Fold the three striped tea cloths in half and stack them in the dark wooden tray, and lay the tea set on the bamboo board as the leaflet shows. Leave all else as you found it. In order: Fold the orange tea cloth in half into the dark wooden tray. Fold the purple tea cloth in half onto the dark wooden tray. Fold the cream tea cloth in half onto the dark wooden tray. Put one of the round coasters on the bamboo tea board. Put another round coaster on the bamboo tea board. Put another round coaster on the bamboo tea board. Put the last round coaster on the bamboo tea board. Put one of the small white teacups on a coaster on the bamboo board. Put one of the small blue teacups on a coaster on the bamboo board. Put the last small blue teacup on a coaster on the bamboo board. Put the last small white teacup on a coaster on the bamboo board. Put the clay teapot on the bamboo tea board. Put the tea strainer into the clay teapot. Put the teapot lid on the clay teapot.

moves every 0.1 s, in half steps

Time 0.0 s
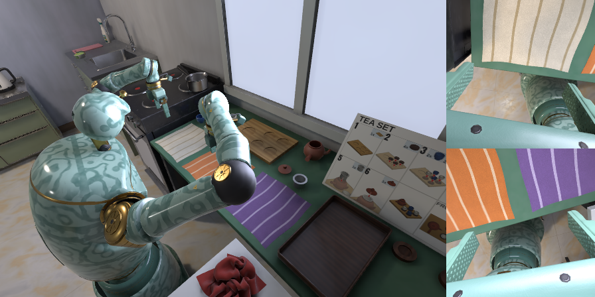C540 R483637399500600499557499418110e496588327 L410635492500600501556501417110e342601502

R498498499 L498498499
R497500500 L502500497
R496504502500500500495 L511504496500500500495
R491510506 L526510489
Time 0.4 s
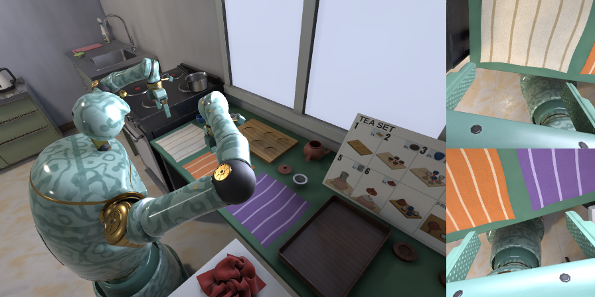C540 R482637399500600499557499418105e496588328 L411635492500600501557501418105e343601502

R484516511500500500493 L539518481500498500493
R478522516 L555524473
R474528521500500500493 L568530469500498500493
R472532524 L579534464
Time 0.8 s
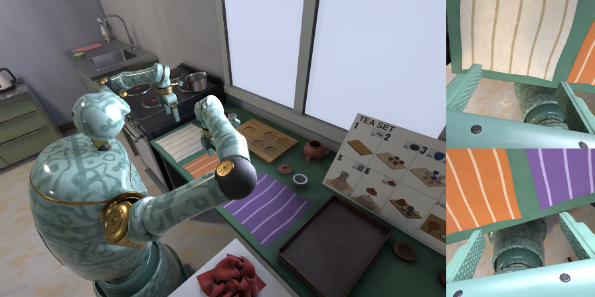C540 R478643403500600499557499418091e497590332 L424641486499600501558501418091e354599503

R469534525502500501494 L583536462500500497494
R469534525 L583536462500498497500
R468534523501500498493 L584536460500498497493
R468534523 L584536460
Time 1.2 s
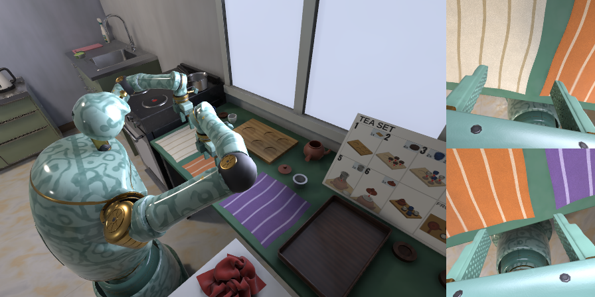C540 R471650408500600499557499418078e498594340 L442649478499600500558501419078e372599502

R468534523502500501493 L584536460500498497493
R469534525502500501500 L584536460
R469532525502500501493 L586536462501498498493
R468534526 L585536463
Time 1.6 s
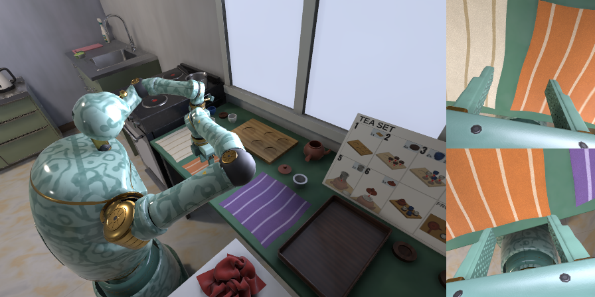C540 R465658413500600499557500418064e498597347 L460657471499600500559501420064e391602496

R469534525500500500494 L583536462500498497494
R469534525501500498500 L584536460
R468534523503500500493 L584534460500498497493
R468532523 L583534462
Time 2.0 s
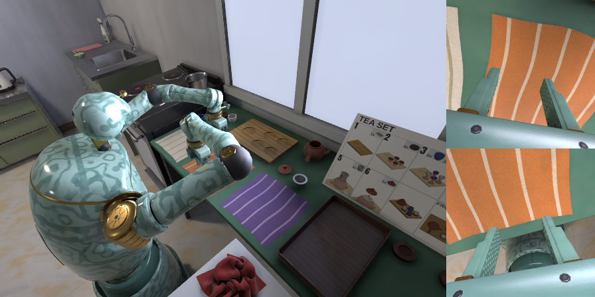C540 R458665419500600500557500418051e496602356 L478665463499600500560500420051e408607486

R470532523500500500496 L582534464501500498496
R474528521 L574530468
R478524516 L560524473501498496500
R482516511 L544518481
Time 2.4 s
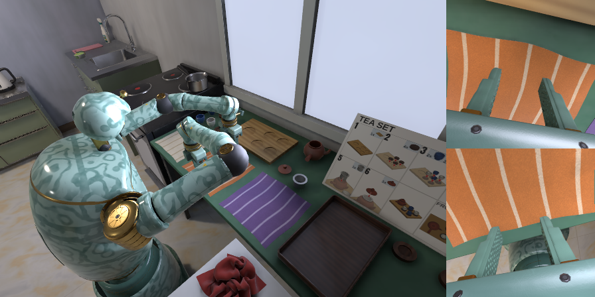C540 R453671423500600499557499418047e494605363 L492671457499600500561500421047e421613473

R487510508 L528512486
R494506505 L515504494
hold
L501498498
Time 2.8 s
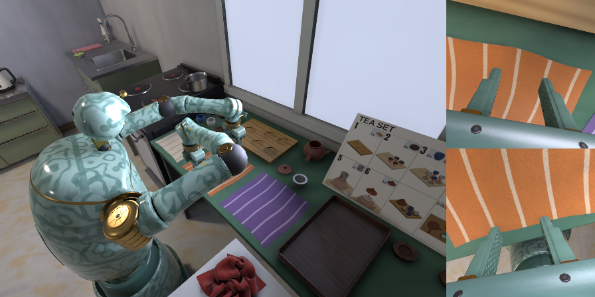C540 R452672424500600500557500418047e494606365 L495672455500600500561500421047e424615469

R498498499
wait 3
R498498499
L497496500
hold
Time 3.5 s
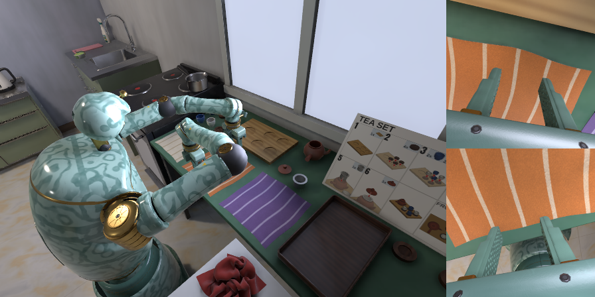C540 R452672424500600500557500418047e494606365 L495672455500600500561500421047e424615469

R498498499
hold
L500500500
R498502499 L500504500
R498508499 L498508499
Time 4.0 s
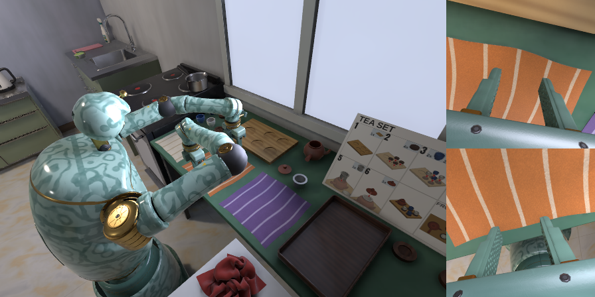C540 R452672424500600500557500418047e494606365 L495672456500600500561500421047e424615469

R498516499500498500500 L500516500
R497522498 L499522502
R498526496500498500500 L499526502
R497528498502496501500 L500528503
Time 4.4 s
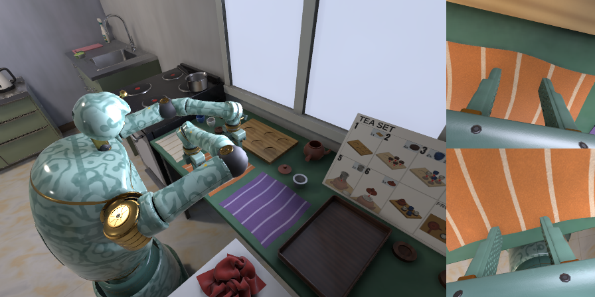C540 R452677423500600500558500419047e494609365 L495677456500600500561500421047e424618469

R497526498 L500526503
R498524496500498500500 L499524502
R497518498 L499518502
R498510499 L499510502
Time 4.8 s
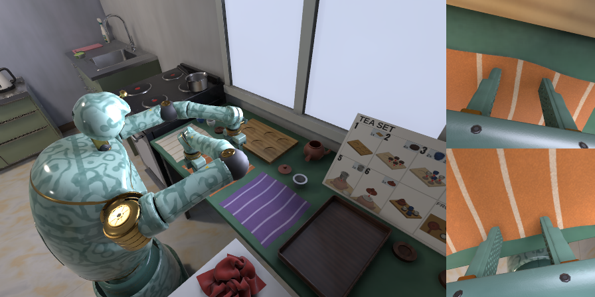C540 R451682423500600500559500420047e494612366 L495683456500600500561500421047e424621469

hold
hold
L498498499
R500500500 L498500499
R500502500 L498502499
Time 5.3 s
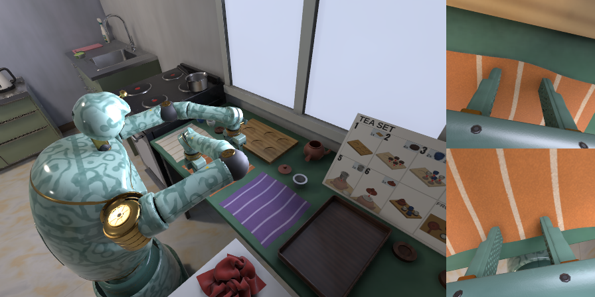C540 R452683423500600500559500420047e494613366 L495683457500600500561500421047e424621469

R498504499 L498504499
R498506499 L500506500
R498506499 L500506500
R498504499 L500504497
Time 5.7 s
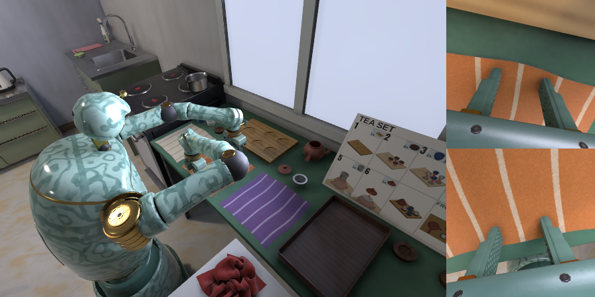C540 R452684423500600500559500420047e494613366 L495685457500600500561500421047e424622469

R498504499 L498504499
R498506499500500500497 L498506499
R498506499500500500509 L500506500
R499504502 L500506500499500502497
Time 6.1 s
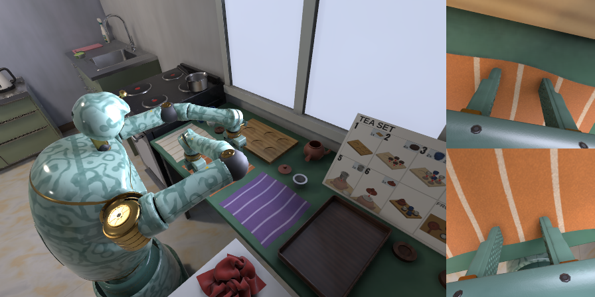C540 R452684423500600500559500420046e494613366 L495685456500600500561500421046e424623469

L500506500499500502509
hold
hold
R497506500502500501496 L500504500498500499496
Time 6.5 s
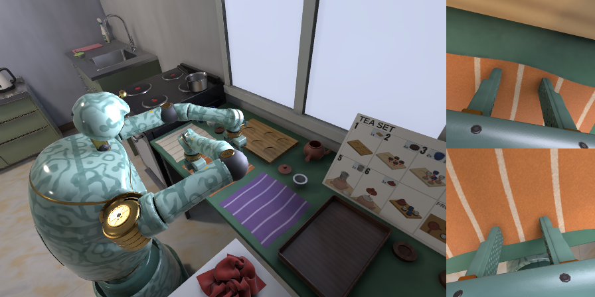C540 R452684423500600500559500420046e494613366 L495685457499600500561501421044e425623468

hold
R499504502
hold
R499504502502500501495 L500504497500500500495
hold
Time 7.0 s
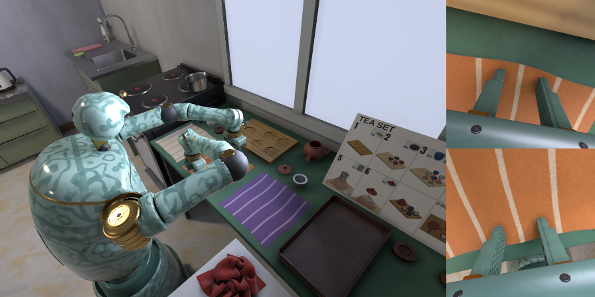C540 R452684423500600500559500420039e494613366 L495685457500600501561501421039e425623469

R498504499500500500495 L500504497498500499496
hold
R499504502502500501495 L500506500500500500495
hold
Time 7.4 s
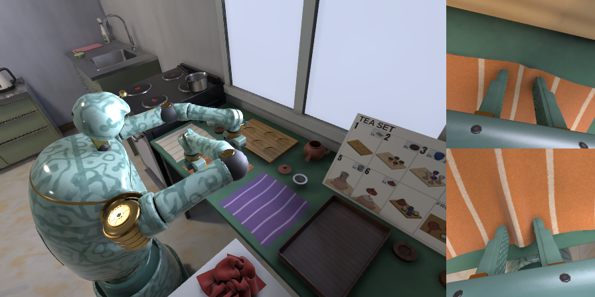C540 R451684423500600500559500420031e494613366 L495685457500600501561501421031e424623469

R500504500502498501496 L501504498497500500495
hold
R499506502500500500495 L498506499500500500496
hold
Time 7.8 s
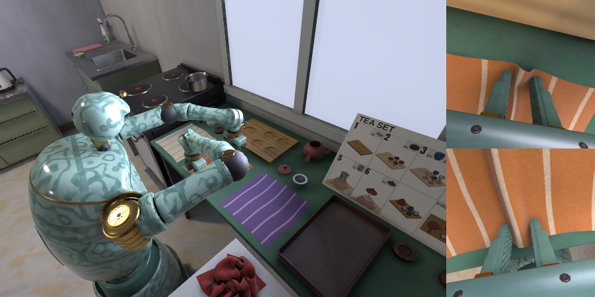C540 R452684423500600500560500420024e494613366 L495685457500600501562501421024e425623469

R499504502500500500495 L501504498498502499495
hold
R498504499502500501496 L500506500499500502495
hold
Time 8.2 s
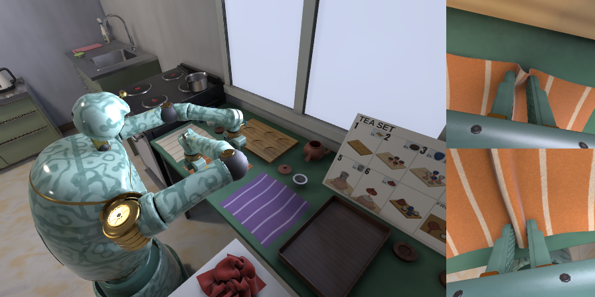C540 R451684423500600500560500420016e494613366 L495685457500600500561500421016e425623469

R498506499500500500495 L500506497500500500495
R499506502500500500500 L498504499
R499506502500500500496 L500504500498500499497
hold
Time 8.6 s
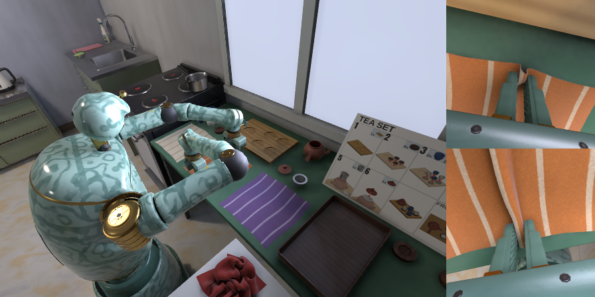C540 R452684423500600500560500420011e494613366 L495685457500600500561500421010e425623469

R498504499502500501496 L500506500500500500497
hold
R500504500500500500495
R499506502 L500504500
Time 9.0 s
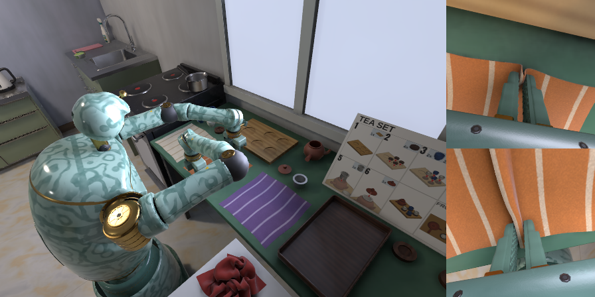C540 R452684423500600500560500420010e494613366 L495685456500600500561500421007e425623469

hold
L500506500
hold
R498504499
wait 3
R499506502 L500504500
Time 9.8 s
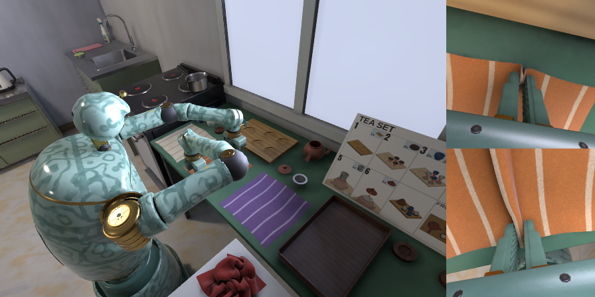C540 R452684423500600500560500420010e494613366 L495685456500600500561500421007e425623469

hold
hold
R497504500 L500506500
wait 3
R500506500 L500504500
hold
L500506500
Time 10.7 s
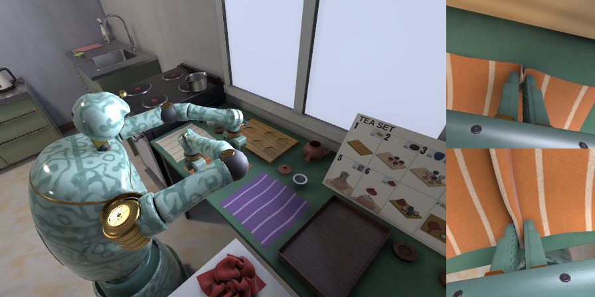C540 R452684423500600500560500420010e494613366 L495685456500600500561500421007e425623469

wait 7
L500504500
R499504502
L500506500
hold
R500506500
hold
hold
hold
hold
L500504500
R499504502
L500506500
hold
R500506500
hold
hold
hold
hold
hold
R499504502
L500504500
hold
R500506500 L500506500
hold
hold
hold
hold
R499504502
L500504500
hold
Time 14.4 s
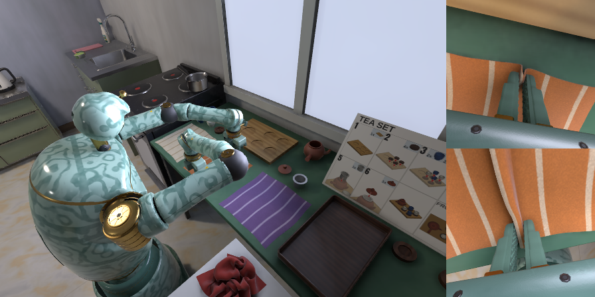C540 R452684423500600500560500420010e494613366 L495685456500600500561500421007e425623469

hold
R500502500 L500502500
R500498500 L500498500
R499490502 L500488500
R498480499 L498480499
R498470499 L498470499500500500495
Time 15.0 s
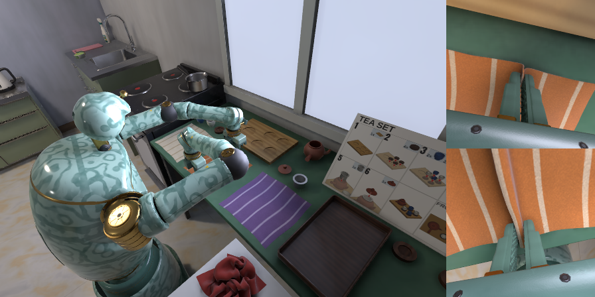C540 R452681423500600500560500420010e494612366 L495683456500600500561500421004e424622469

R498464499 L498464499
R498460499 L500460500
R500460500 L498462499
R500460500 L500460500
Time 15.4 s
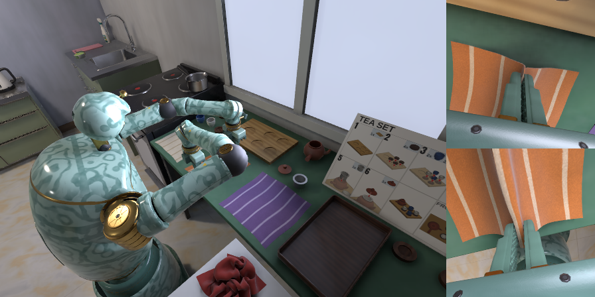C540 R452673423500600500560500420010e494607365 L495674456500600500561500421002e424617469

R500460500 L498460499
R498460499 L498460499
R498460499 L498460499
R498462499 L499460502
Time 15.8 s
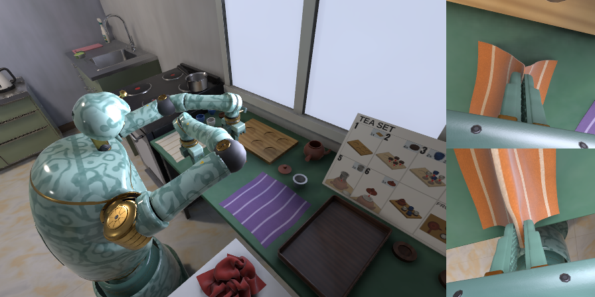C540 R452665423500600500560500420010e493602363 L495666457500600500561500421002e424613468

R500460500 L500460500
R498460499502500501500 L498462499
R498460499 L498460499
R498462499 L498460499
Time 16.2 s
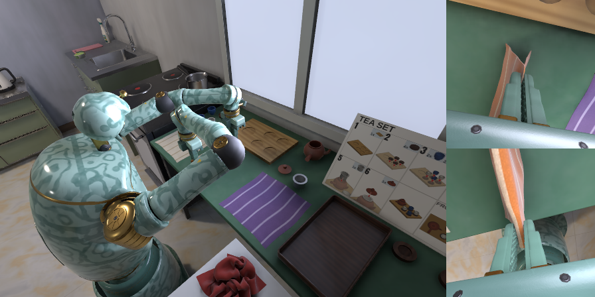C540 R452656423500600501560501420010e492597362 L495658457500600500561500421002e424609467

R500464500 L498464499498500499500
R500468500 L498468499
R498474499 L499474502
R498482499 L500482500
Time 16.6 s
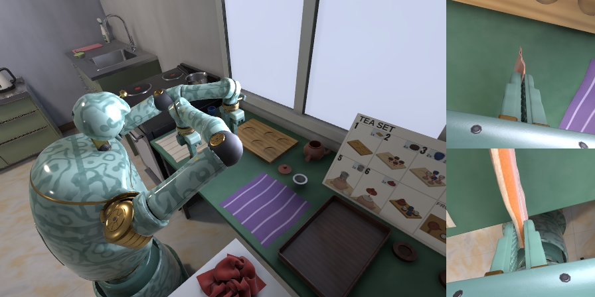C540 R451650423500600501560501420010e491593361 L495651457500600499561499421002e424605466

R500488500 L498488499
hold
hold
hold
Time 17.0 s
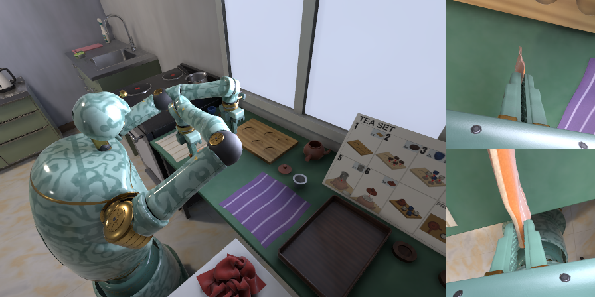C540 R452649423500600501560501420010e491592361 L495650457500600499561499421002e424605466

hold
hold
hold
hold
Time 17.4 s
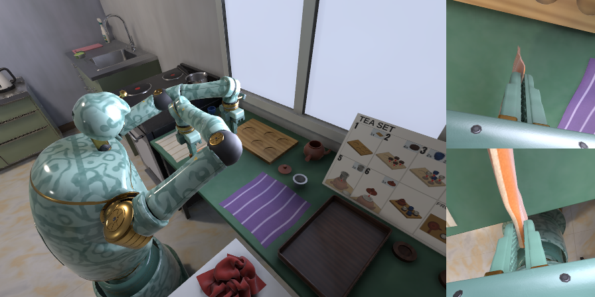C540 R452649423500600501560501420010e491592361 L495651457500600499561499421002e424605466

hold
hold
hold
hold
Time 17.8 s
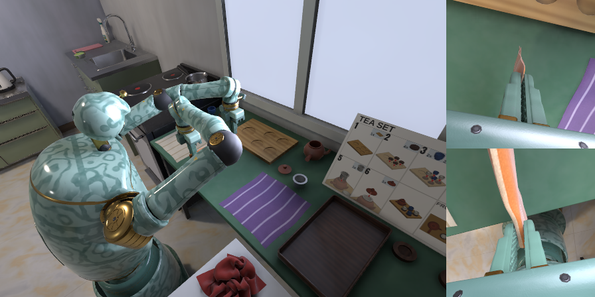C540 R452649423500600501560501420010e491592361 L495651457500600499561499421002e424605466

hold
hold
hold
hold
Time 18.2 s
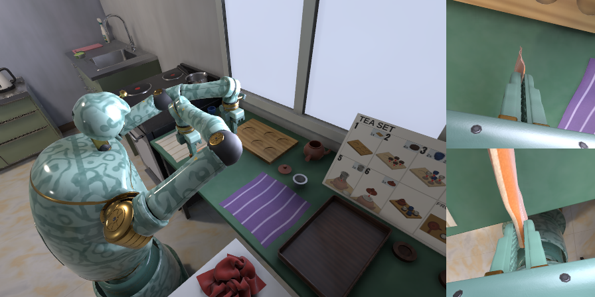C540 R452649423500600501560501420010e491592361 L495651457500600499561499421002e424605466

hold
R500498497498496499500 L499498502500498500500
R501496496495490496500 L498496503498496499500
R504494495494488495500 L492494507495492496500
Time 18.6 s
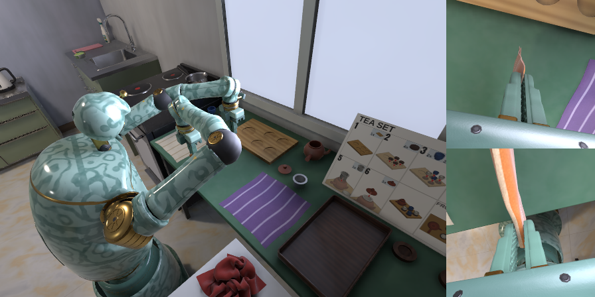C540 R452649422501600499563498423010e490592361 L495650457501600499563498422002e424605466

R504494495490486493500 L490492510492488494500
R508492493487484490500 L486490515489484492500
R512490491487480488500 L484490518487480488500
R512488491488478486500 L483488520485478486500
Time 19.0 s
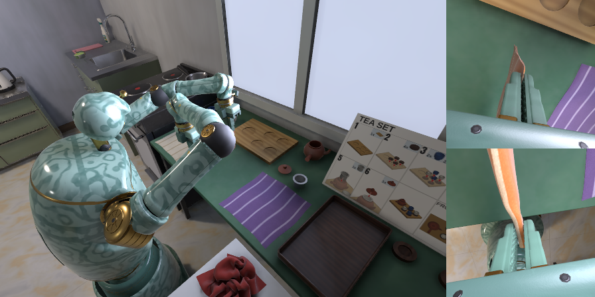C540 R454648421509599491572487432010e487587363 L492649461509599491572487432002e418604475

R512488491486478485500 L481486518485478486500
R513488492488478483500 L481488518488478486500
R513488492489478484500 L481488518488478486500
R516488492489478484500 L481488516489478484500e448496543
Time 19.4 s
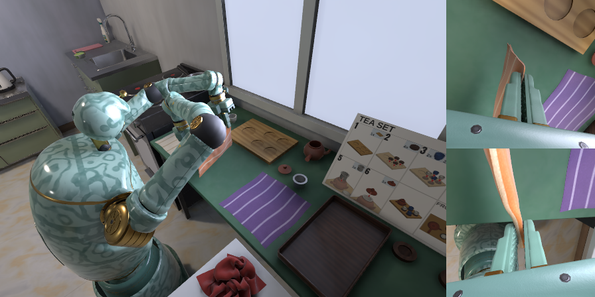C540 R457645419522596485580473446010e482581365 L488646465522596485580474446002e408604485

R515488494490480483500 L481488516489478484500
R515488494490478483500 L479486514489478484500
R514488495490478483500 L478488516490478483500
R517488498492478481500 L479488514492480481500
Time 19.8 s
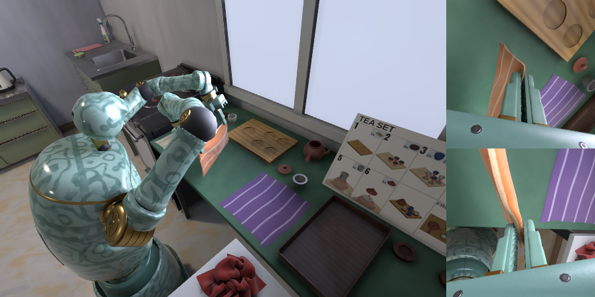C540 R461643418536592483583460462010e476576366 L484644468536592483583460462002e397604493

R517488498492478481500 L478488513492480481500
R517488498493478482500 L479488512492478484500
R517488498494480481500 L480490510492478484500
R514490498495484484500 L483490510495482486500
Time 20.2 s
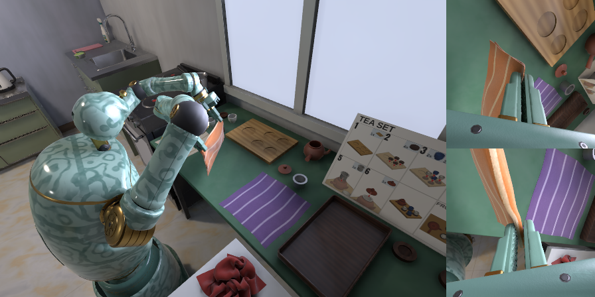C540 R465641418551585485582447477009e472572366 L480642470550585485582448477002e386606499

R510492500497486488500 L484492508497486488500
R506492499499490492500 L489494504499490492500
R504496498499494494500 L494496501499494494500
L497498500
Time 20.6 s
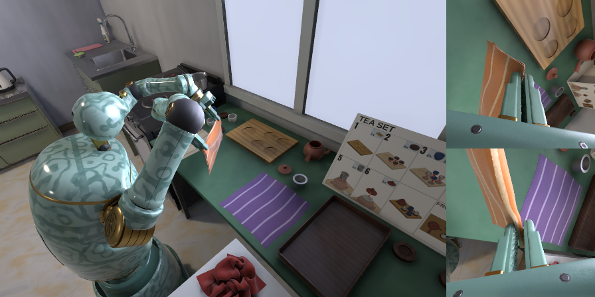C540 R466640418556582488580442483009e470570366 L478641471556582488580443483002e381606501

hold
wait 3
B500500499
B502499496
B504498491
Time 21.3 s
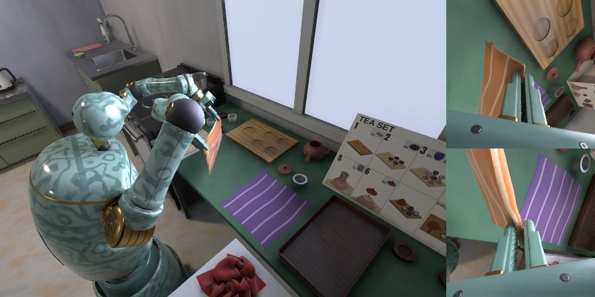C540 R467640418556582487580442483009e470570365 L478641471556582487580443482002e381607501

B507497485
B509496480
R500498500 B510495476
L499498497 B512494472
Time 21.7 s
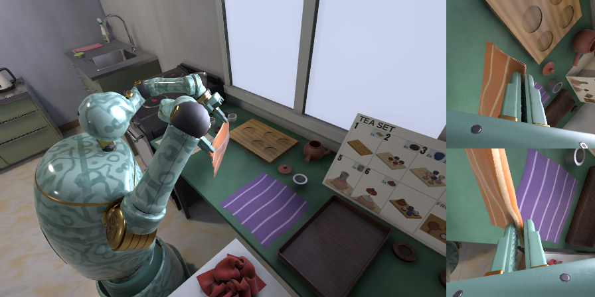C540 R474640413555582484579442478009e474570360 L488641465555582484579443478002e393607501

B514493468
B516492464
B518491460
B519490458
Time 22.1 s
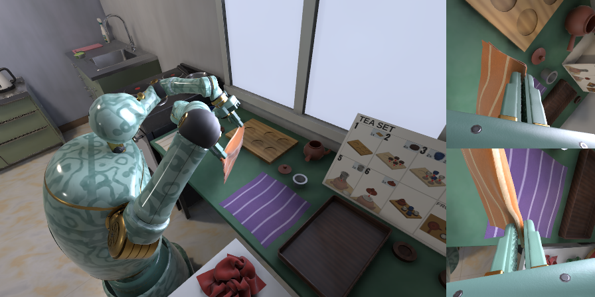C540 R486640402553582478576442470009e480570350 L506641452553582479576443470002e415607498

B519489456
B520489454
B521489452
B521489451
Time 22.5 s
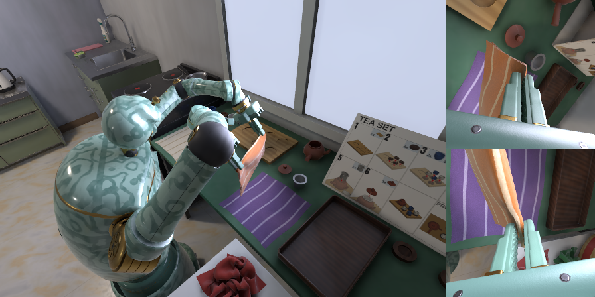C540 R500640386550582471571442460009e488569335 L527641433550582472572443460002e443606490

B521489452
B521489452
B520489453
B520490454
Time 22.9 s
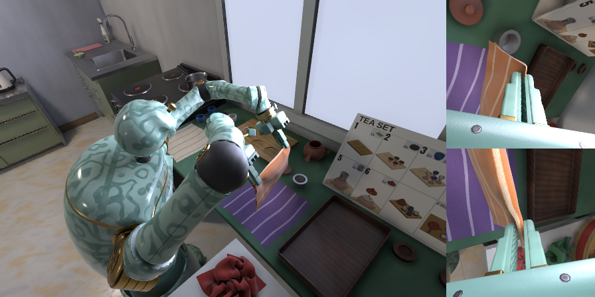C540 R512640367545582465565443450009e493570318 L546641410545582465565443450002e470607479

L498498500 B519490456
B518491459
B517492462
B515492465
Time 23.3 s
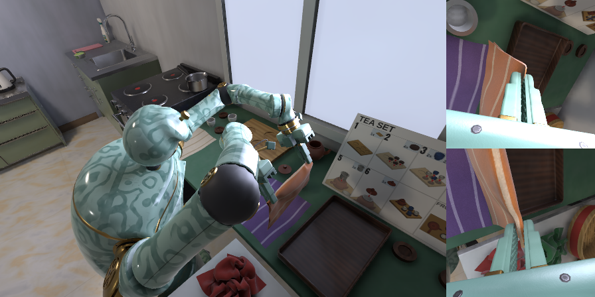C540 R521640350541582459558443443010e495570304 L559641388540582460559443442002e493607466

B514493469
B512494474
B510495478
B507496482
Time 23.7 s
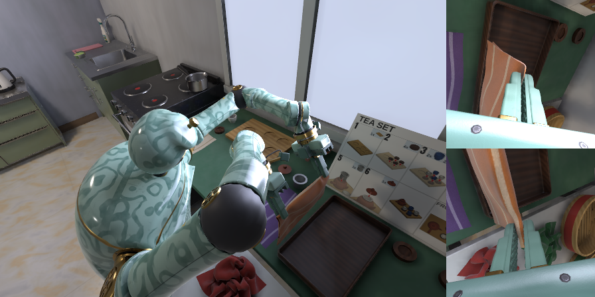C540 R525640338537582456554443438010e496570294 L567641373537582457554443438002e507607456

B505497487
B503499493
hold
hold
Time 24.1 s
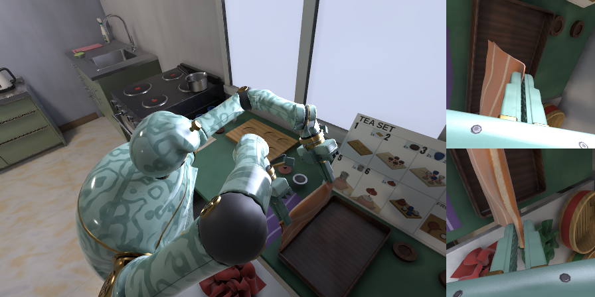C540 R526640334536582455552443437010e496570291 L569641368536582456552443436002e511607453

hold
hold
hold
hold
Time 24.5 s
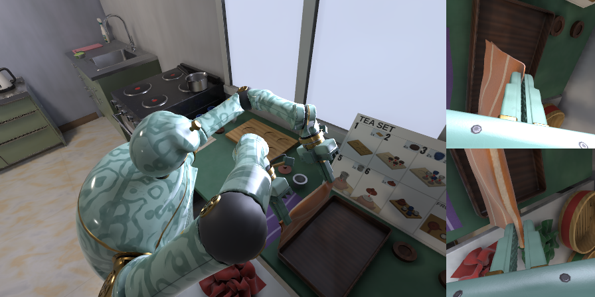C540 R526640334536582455552443437010e496570291 L568641368536582456552443437002e511607453

hold
hold
hold
hold
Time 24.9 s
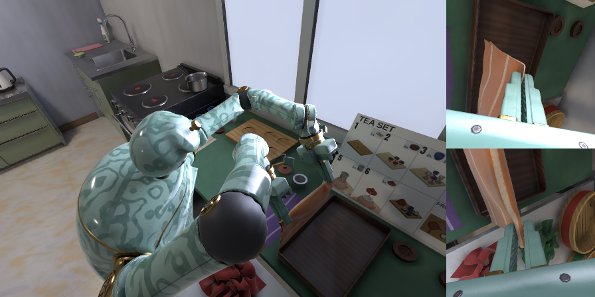C540 R526640334536582455552443437010e496570291 L568641368536582456552443437002e511607453

hold
hold
hold
hold
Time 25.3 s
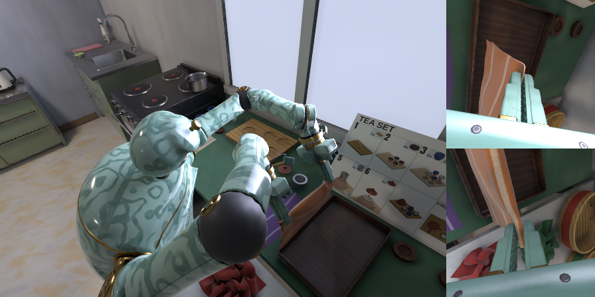C540 R526640334536582455552443437010e496570291 L568641368536582456552443437002e511607453

hold
hold
hold
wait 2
R502500500 L502498500
